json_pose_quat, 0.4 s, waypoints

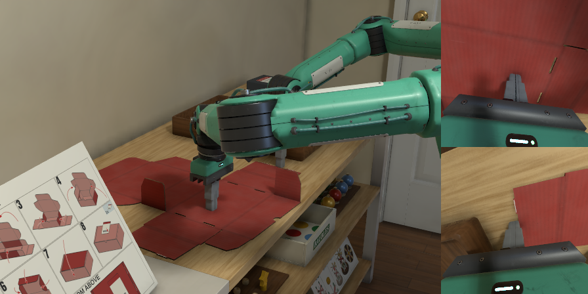R 563 -151 12, 0 0 -100, 14 99 0, 0. L 611 180 15, 0 0 -100, 15 99 0, 0. Base. Camera 19 1403 664, 40 -85 -35, -90 -43 2
{"right": {"position": [0.563, -0.151, 0.012], "rotation": [0.003, 0.073, 0.997, 0.000], "gripper": 0.000}, "left": {"position": [0.611, 0.180, 0.015], "rotation": [0.002, 0.074, 0.997, 0.000], "gripper": 0.000}, "base": [0.000, 0.000, 0.000]}

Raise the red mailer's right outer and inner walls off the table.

{"right": {"position": [0.565, -0.144, 0.036], "rotation": [0.003, 0.073, 0.997, 0.013]}, "left": {"position": [0.611, 0.181, 0.004], "rotation": [0.001, 0.074, 0.997, 0.000], "gripper": 0.005}}
